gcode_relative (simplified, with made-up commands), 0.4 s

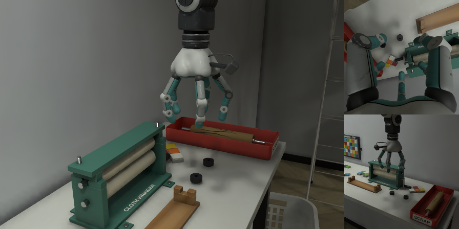R 589 -123 177, 0 0 -100, 96 27 0, 97, tips 0 -62 147, 52 -17 147, 31 43 147, -32 44 147, -52 -17 147. Camera 327 531 409, 41 -85 -32, -90 -43 0

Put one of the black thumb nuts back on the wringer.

G91 G1 X-5.0 Y-4.6 Z-56.1 A0.1 B0.1 C0.4 S64.7
M100 (thumb) 0.0 11.1 0.0
M100 (index) -13.6 3.4 0.1
M100 (middle) -8.2 -11.4 0.1
M100 (ring) 8.2 -11.4 0.1
M100 (little) 13.7 3.4 0.1
